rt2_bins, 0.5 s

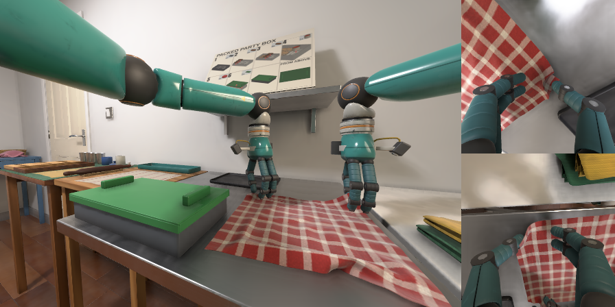R 596 -80 31, -5 -1 -100, -100 0 5, 42, tips 0 -31 145, 12 28 147, -12 29 146. L 596 134 27, -4 -4 -100, 71 71 -6, 42, tips 0 31 145, 12 -28 147, -12 -28 147. Base. Head 24 4. Camera 177 37 159, 91 40 -7, 40 -92 0

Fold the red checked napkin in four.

0 134 128 129 127 121 128 165 128 128 128 128 128 128 128 128 128 131 132 129 128 121 128 166 128 128 128 128 128 128 128 128 128 128 128 128 128 128
